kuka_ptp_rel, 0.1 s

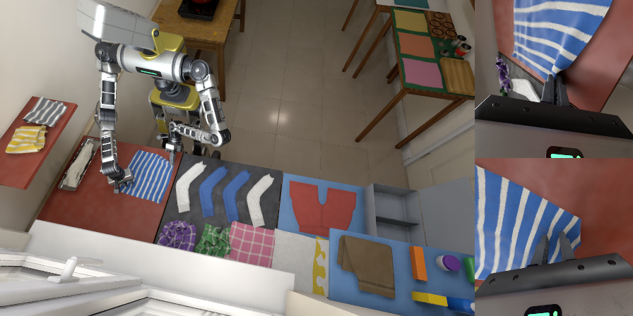R joints 42 5 -42 59 29 -91 -7, 511 -92 793, 0 0 -100, 62 -79 0, 21. L joints 50 30 -116 117 -9 -88 22, 337 89 802, 72 -1 -69, -69 2 -72, 3. Torso joints 474. Base. Camera 776 557 1980, -43 -9 -90, -25 97 2

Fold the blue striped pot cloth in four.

R: PTP_REL {A1 -0.13, A2 0.11, A3 0.00, A4 0.29, A5 -0.05, A6 0.07, A7 0.05}
R: GRIP(18.5)
L: GRIP(0.0)
